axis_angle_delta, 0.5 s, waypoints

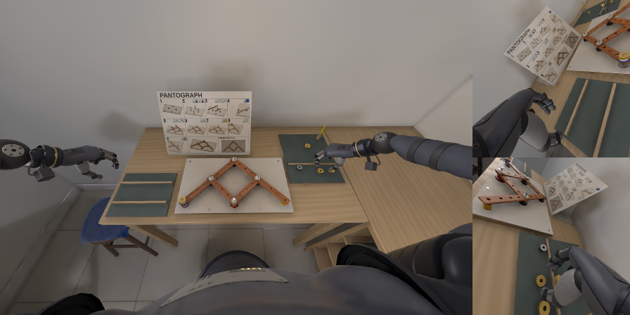R 455 -458 63, 0 0 -100, 65 76 0, 38, tips 14 21 124, 23 74 125, 7 74 125, -10 40 66, -21 39 60. L 502 413 152, 0 0 -100, -74 68 0, 41, tips 15 -19 124, 24 -75 125, 6 -75 125, -10 -40 65, -21 -39 59. Base. Head -9 53. Camera 124 -11 640, 60 -9 -80, -15 -99 0

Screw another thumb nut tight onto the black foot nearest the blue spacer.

right position: 0.0 0.1 -3.9; rotation: -0.12 0.94 0.32 0.1; gripper: 3.8; thumb: 0.0 0.0 0.0; index: 0.0 0.0 0.0; middle: 0.0 0.0 0.0; ring: 0.0 0.0 0.0; little: 0.0 0.0 -0.1
left position: -0.1 0.1 0.0; gripper: 4.1; thumb: 0.0 0.0 0.0; index: 0.0 0.0 0.0; middle: 0.0 0.0 0.0; ring: 0.0 0.0 0.0; little: 0.0 -0.1 -0.1
base: 0.0 0.0 0.0
